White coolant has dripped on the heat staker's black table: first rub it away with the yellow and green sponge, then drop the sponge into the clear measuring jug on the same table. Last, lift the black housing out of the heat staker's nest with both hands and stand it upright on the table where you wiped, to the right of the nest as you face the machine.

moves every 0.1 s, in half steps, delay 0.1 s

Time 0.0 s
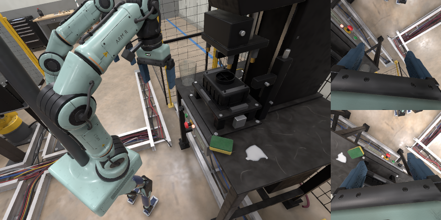C544 R482572357500600500414500550094e436546308 L440572409500600500414500550094e380551386

hold
R505506498500504500500
R511516496501512498500
R523532494502524496500
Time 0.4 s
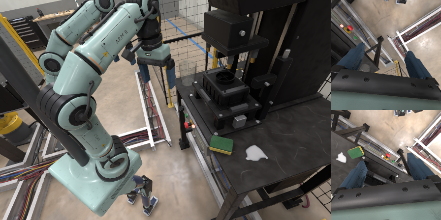C544 R482572357500600500414500551094e436546308 L440572409500600500414500550094e380551386

R533546492504534493497
R541556489504542493500
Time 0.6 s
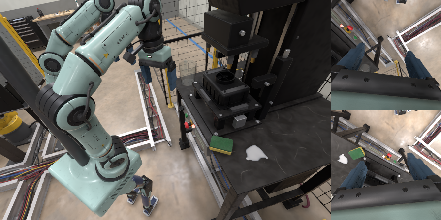C544 R483574357501600501416500555094e436546307 L440572409500600500414500550094e380551386

R545562486504546491500
R546564487504548491500
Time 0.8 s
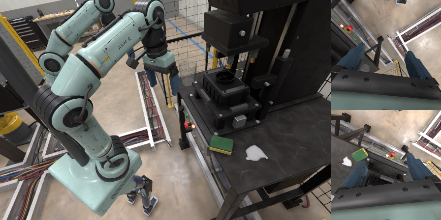C544 R486578356503600501423502564091e434546307 L440572409500600500414500550094e380551386

R547564485504548491497
R549564486504548491500
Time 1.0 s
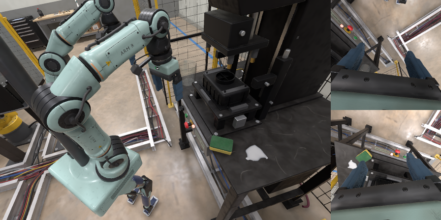C544 R490584355506600502432502574091e433546307 L440572409500600500414500550094e380551386

R552564485503548490500
R554566484503548490500
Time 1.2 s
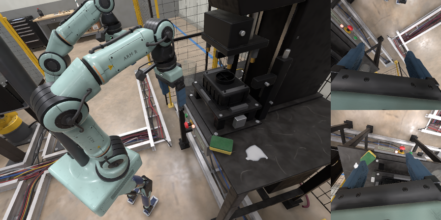C544 R494589354508600502443503582088e432546307 L440572409500600500414500550094e380551386

R556568485504548491500
R562572484504548491500
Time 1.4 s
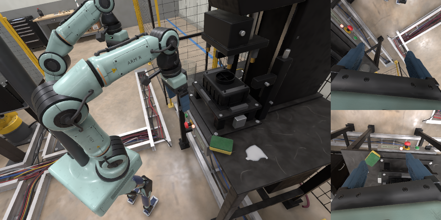C544 R499594353511599501455504589088e432546308 L440572409500600500414500550094e380551386

R569576483504546491500
R577582480504546491500
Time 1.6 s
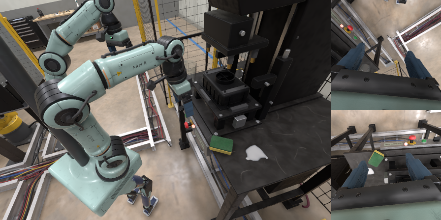C544 R503600351514599501468503595088e433546309 L440572409500600500414500550094e380551386

R584586479507546490500
R591590478507548490500
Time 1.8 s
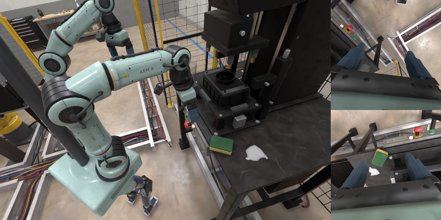C544 R509606350516599500480503598088e436546311 L440572409500600500414500550094e380551386

R596592476507548490500
R599594475505546489500
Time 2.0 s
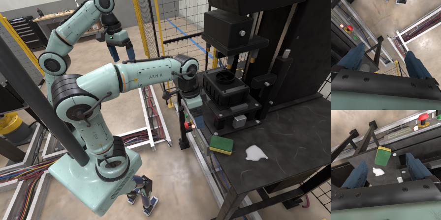C544 R517614348518598500494501600088e440546313 L440572409500600500414500550094e380551386

R602594474505546489500
R596590476505544489500
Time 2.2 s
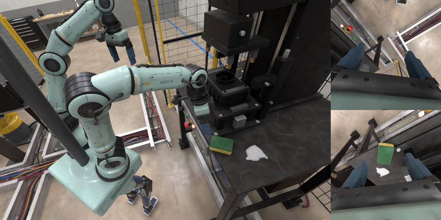C544 R525621346521598499507500600088e446547315 L440572409500600500414500550094e380551386

R587580478506540492500
R571566482506532492500
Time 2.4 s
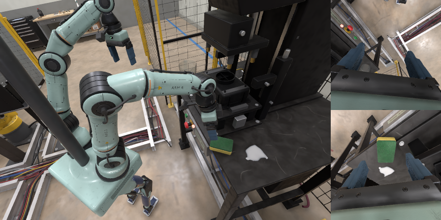C544 R533629344523597498520498598088e453549318 L440572409500600500414500550094e380551386

R555550487504524493500
R538534492503516495500
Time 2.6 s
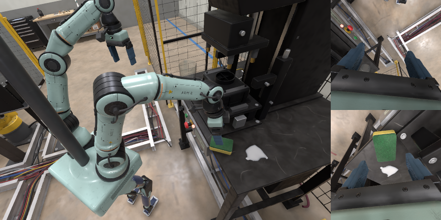C544 R539635343524597497530496595088e459551319 L440572409500600500414500550094e380551386

hold
hold
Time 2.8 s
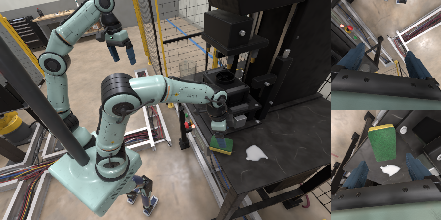C544 R543638342526596496535494593088e462553320 L440572409500600500414500550094e380551386

hold
R502500501
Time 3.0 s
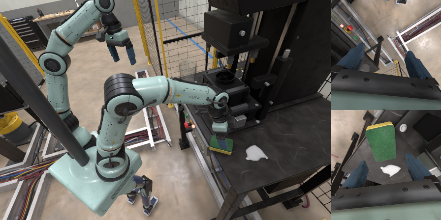C544 R544639342526596496536494593088e463553320 L440572409500600500414500550094e380551386

hold
R502502501498500499500
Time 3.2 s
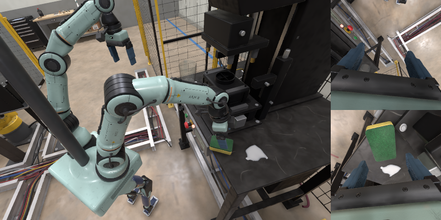C544 R544639342526596496536494593088e463553320 L440572409500600500414500550094e380551386

R500512500497500496500
R498526499496500496500
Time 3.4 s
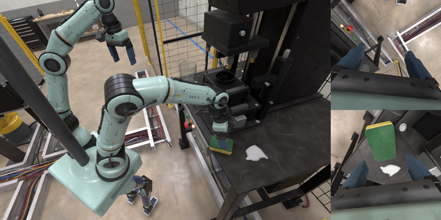C544 R544639342527596496536494593088e463554320 L440572409500600500414500550094e380551386

R498542499495500493500
R498554499495500493500
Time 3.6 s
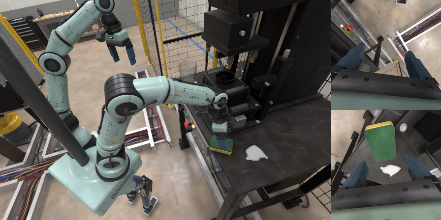C544 R544641342528596495536494593088e464554320 L440572409500600500414500550094e380551386

R501560498
R501558498497500496500
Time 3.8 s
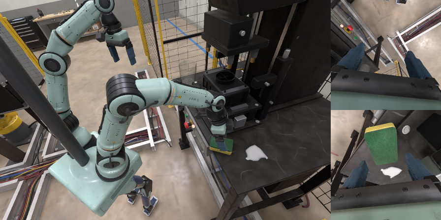C544 R544645341530595493536495593088e465554321 L440572409500600500414500550094e380551386

R501550498
R501538498
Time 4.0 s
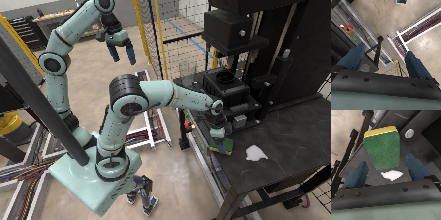C544 R544650341531595493536495593088e466555321 L440572409500600500414500550094e380551386

R500522500
hold
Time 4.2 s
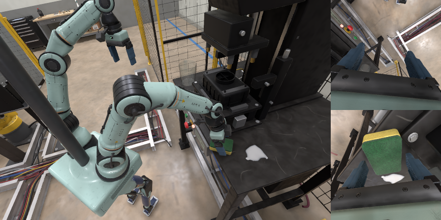C544 R544653341531595492536496593088e468556322 L440572409500600500414500550094e380551386

hold
R500500500500500500460
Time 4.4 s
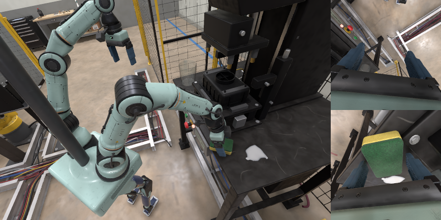C544 R544655341531595492536496593088e469556322 L440572409500600500414500550094e380551386

R500500500500500500460
R500500500500500500460
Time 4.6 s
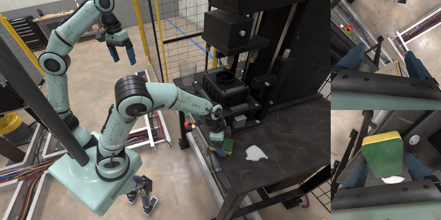C544 R544655341531595492536496593086e469556322 L440572409500600500414500550094e380551386

R500500500500500500481
hold
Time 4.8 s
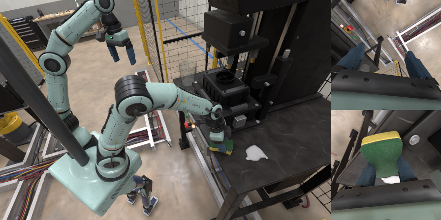C544 R544654341531595492536496593049e469556322 L440572409500600500414500550094e380551386

hold
hold
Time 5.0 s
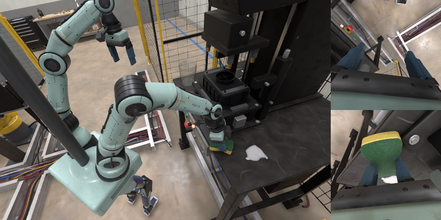C544 R544654341531595492536496593040e468556322 L440572409500600500414500550094e380551386

hold
R509488491499498502500
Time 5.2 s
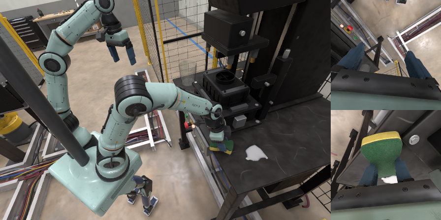C544 R544654341531595492536496593040e468556322 L440572409500600500414500550094e380551386

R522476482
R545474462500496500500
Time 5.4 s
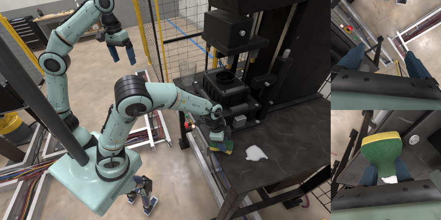C544 R544654341531595492536496593040e468556322 L440572409500600500414500550094e380551386

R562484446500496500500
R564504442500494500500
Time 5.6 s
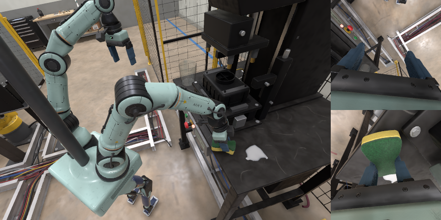C544 R547652339531595492535496593043e469557322 L440572409500600500414500550094e380551386

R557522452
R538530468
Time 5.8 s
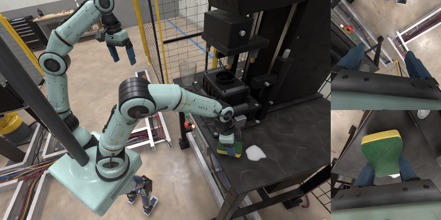C544 R552651334531595493534496594056e471558321 L440572409500600500414500550094e380551386

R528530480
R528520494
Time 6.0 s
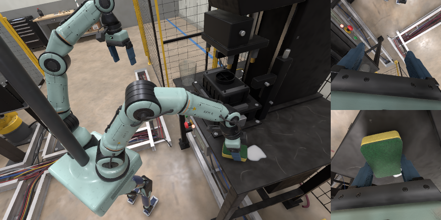C544 R556654331531595493533496594062e475561321 L440572409500600500414500550094e380551386

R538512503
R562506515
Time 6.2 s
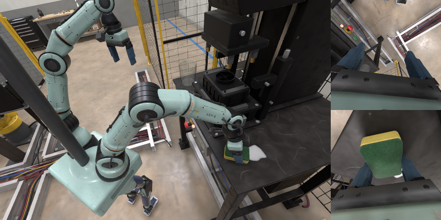C544 R558655330531595493533496594064e476562321 L440572409500600500414500550094e380551386

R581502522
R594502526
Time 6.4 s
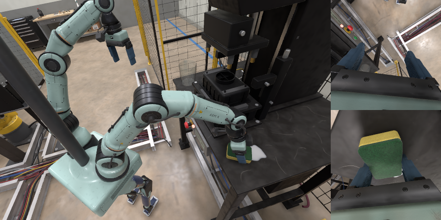C544 R562656331531595493533496594065e479565322 L440572409500600500414500550094e380551386

R599502524e567578513
R600502518
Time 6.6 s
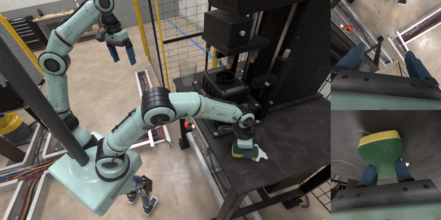C544 R570656333531595493533496594041e484570324 L440572409500600500414500550094e380551386

R594502504
R565502476
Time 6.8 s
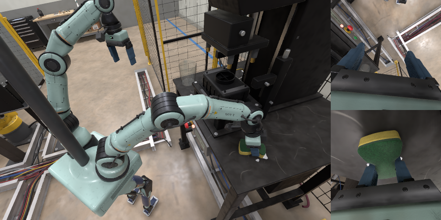C544 R578656335531595493533496594040e490576325 L440572409500600500414500550094e380551386

R530502452
R480502446
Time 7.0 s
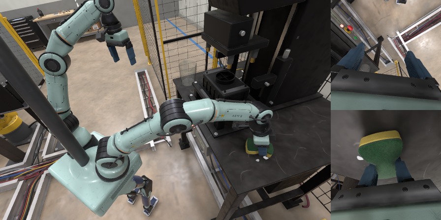C544 R584656334531595493533496594040e494583325 L440572409500600500414500550094e380551386

R439502452
R411502463
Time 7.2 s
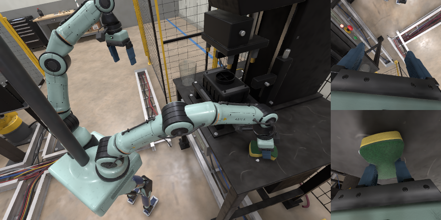C544 R585656330531595493533496594040e494583323 L440572409500600500414500550094e380551386

R400500473
R408502488
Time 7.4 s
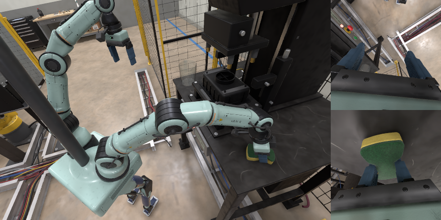C544 R578656326531595493533496594040e490576321 L440572409500600500414500550094e380551386

R426502506
R477502520
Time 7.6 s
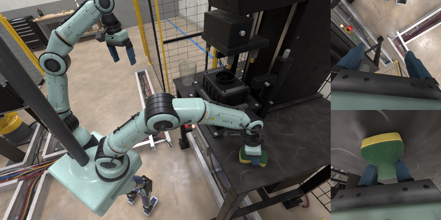C544 R570656325532595493533496594040e484570320 L440572409500600500414500550094e380551386

R531502528
R574502532
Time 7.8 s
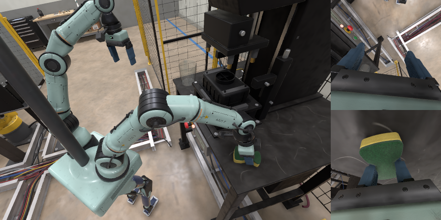C544 R566656326532595493533496594040e481567320 L440572409500600500414500550094e380551386

R596502532
R601498530
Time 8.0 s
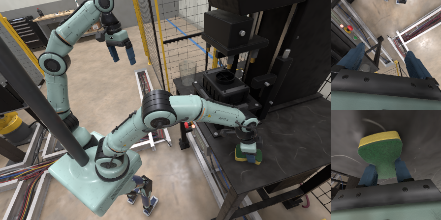C544 R571656328531595493533496594040e485570321 L440572409500600500414500550094e380551386

R596490527
R566466519
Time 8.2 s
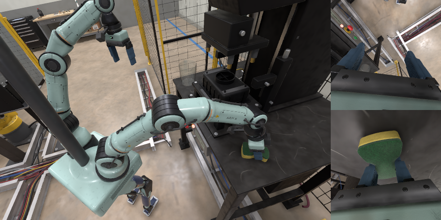C544 R579656331531595493533496594040e491577323 L440572409500600500414500550094e380551386

R536440509
R510428503
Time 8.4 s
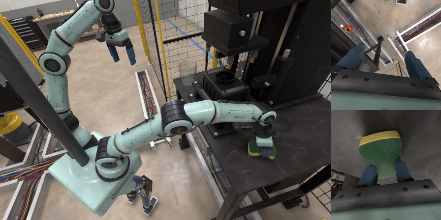C544 R586655333530595493533496594040e495584325 L440572409500600500414500550094e380551386

R498436499
R496458498
